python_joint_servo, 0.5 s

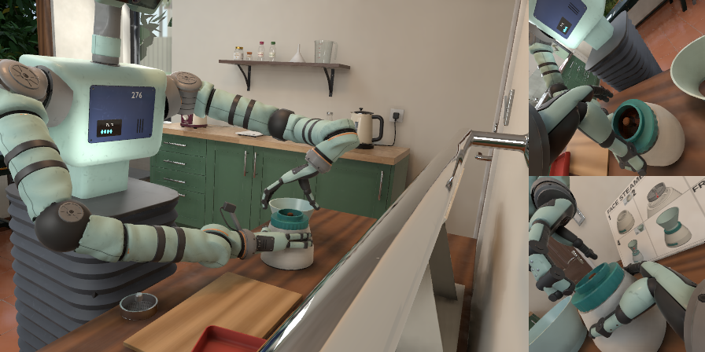R joints 50 18 -69 76 -99 -9 -122, 479 162 71, -16 98 -12, 99 16 0, 81, tips 13 -13 102, 19 94 101, 4 99 99. L joints 70 45 -54 74 156 -129 -56, 479 173 132, 0 0 -100, 84 55 0, 81, tips 12 23 96, 18 -100 98, 3 -100 99. Torso joints 250. Base. Camera 919 -658 417, -52 83 -22, 84 54 6
right.servo_j([0.878, 0.311, -1.199, 1.326, -1.729, -0.159, -2.136])
right.gripper.move(0.081)
right.move_thumb(0.013, -0.013, 0.102)
right.move_index(0.019, 0.094, 0.101)
right.move_middle(0.004, 0.099, 0.099)
left.servo_j([1.219, 0.784, -0.943, 1.292, 2.729, -2.250, -0.983])
left.gripper.move(0.081)
left.move_thumb(0.012, 0.023, 0.096)
left.move_index(0.018, -0.100, 0.098)
left.move_middle(0.003, -0.100, 0.099)
torso.move(0.250)
base.move(0.000, 0.000, 0.000)

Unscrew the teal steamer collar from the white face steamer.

right.servo_j([0.879, 0.308, -1.201, 1.322, -1.731, -0.165, -2.135])
right.move_thumb(0.010, 0.025, 0.104)
right.move_index(0.017, 0.069, 0.106)
right.move_middle(0.005, 0.087, 0.102)
left.servo_j([1.230, 0.707, -1.002, 1.203, 2.759, -2.403, -1.122])
left.move_thumb(0.013, 0.023, 0.096)
left.move_index(0.018, -0.096, 0.100)
left.move_middle(0.003, -0.097, 0.101)
